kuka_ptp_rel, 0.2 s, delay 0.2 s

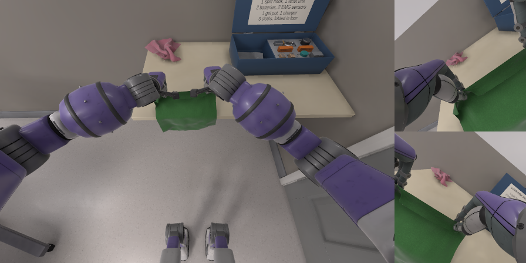R joints 64 22 -50 103 6 -73 49, 586 -43 865, 25 3 -97, 96 10 25, 0, tips 18 41 125, 22 55 127, 4 48 125, -13 47 122. L joints 73 39 -65 105 10 -69 69, 588 133 844, 25 1 -97, -97 -5 -25, 0, tips 17 -39 125, 21 -54 127, 4 -52 126, -12 -47 122. Torso joints 421. Base. Head 0 60. Camera 157 0 1285, 50 0 -87, 0 -100 0

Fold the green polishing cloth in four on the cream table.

R: PTP_REL {A1 0.13, A2 -0.15, A3 -0.01, A4 -0.29, A5 0.12, A6 -0.02, A7 -0.13}
L: PTP_REL {A1 0.01, A2 -0.07, A3 0.01, A4 -0.12, A5 0.00, A6 0.05, A7 -0.03}
